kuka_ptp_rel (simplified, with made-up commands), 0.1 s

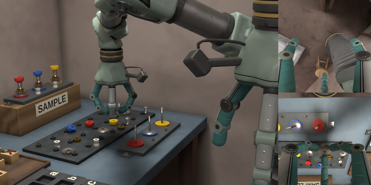R joints 119 11 100 115 48 77 44, 259 -554 97, 1 -1 -100, 100 -8 1, 29, tips 0 -24 132, 19 11 132, -19 11 133. L joints 116 25 -86 98 -108 126 -58, 444 87 258, 0 0 -100, 0 -100 0, 142, tips 0 82 147, 71 -41 147, -71 -41 147. Torso joints 252. Base. Camera 826 362 468, -56 -78 -28, -81 59 -2

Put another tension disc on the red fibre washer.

R: PTP_REL {A1 0.01, A2 0.01, A3 0.17, A4 2.70, A5 1.84, A6 -1.15, A7 -2.50}
R: GRIP(14.1)
